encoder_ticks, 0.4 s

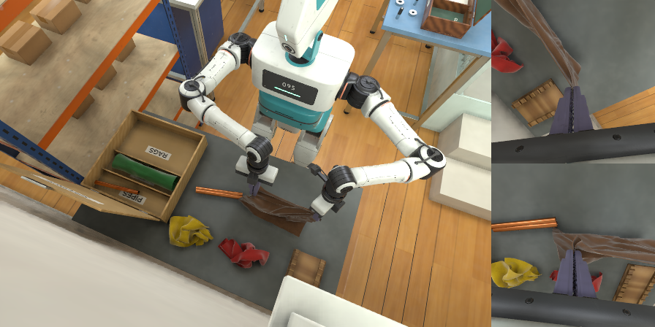R joints 101 7 -89 81 -89 91 -109, 493 32 981, 17 2 -99, -6 100 1, 3. L joints 94 56 -79 107 -92 97 -60, 477 273 979, 17 1 -99, -92 36 -15, 3. Torso joints 326. Base. Camera 798 171 1983, -36 -20 -91, -44 90 -2
3197,2123,1039,2974,1039,3079,813,3,3116,2688,1145,3270,1003,3151,1361,3,326,0,0,2048

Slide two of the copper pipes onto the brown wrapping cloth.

3169,2138,1027,3035,1043,3070,855,0,3104,2717,1110,3328,1015,3130,1393,4,326,0,0,2048
